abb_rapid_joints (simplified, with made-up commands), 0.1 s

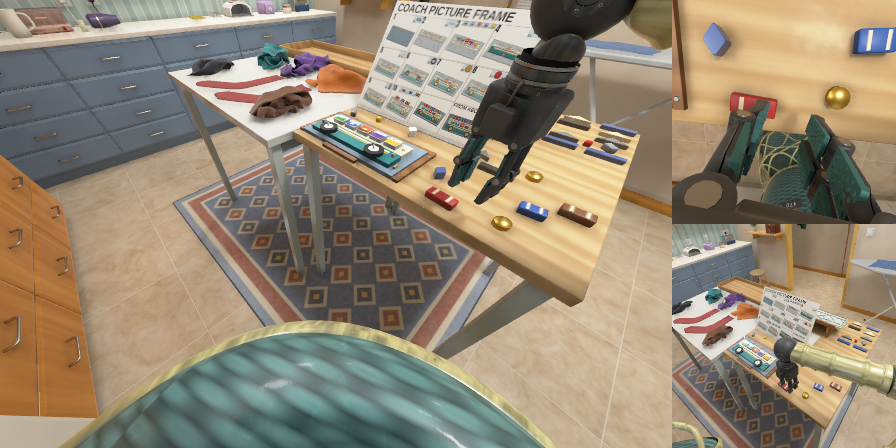R joints 132 42 81 123 -54 -89 -66, 491 -74 899, 1 0 -100, -57 -82 -1, 42. Torso joints 286. Base. Camera 110 29 1135, 62 25 -74, 38 -92 0
MoveAbsJ [131.9,41.7,81.0,123.5,-53.6,-89.4,-66.3], v10, fine, tool0;
g_MoveTo 41.5;
Set_torso [285.8];
Set_base [0.0,0.0,0.0];

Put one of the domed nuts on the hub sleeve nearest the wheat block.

MoveAbsJ [131.8,47.0,82.4,126.6,-52.9,-92.2,-75.7], v300, fine, tool0;
Set_torso [284.9];
